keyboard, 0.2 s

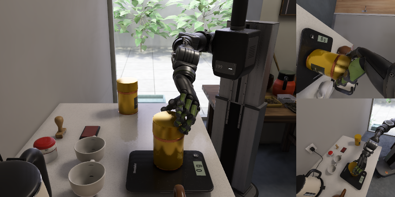R 66 307 571, -64 64 -42, 54 0 -84, 79, tips 12 2 113, 25 96 111, 6 98 114, -12 90 112, -29 91 94. Camera 453, 0 39 92, 100 0 0

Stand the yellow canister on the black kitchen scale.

> f5 x15 ring 0 3 0
